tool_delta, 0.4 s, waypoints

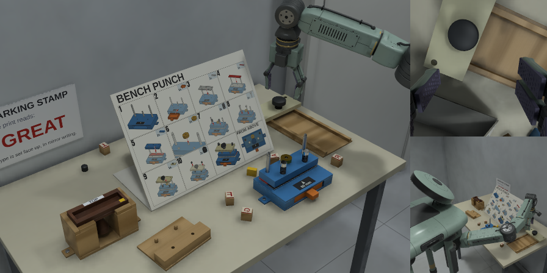R 228 732 1363, 1 100 8, 87 3 -49, 84. Base. Camera 1657, 0 55 83, 100 1 0

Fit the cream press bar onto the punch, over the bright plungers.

R541468530495493543500 B500500500
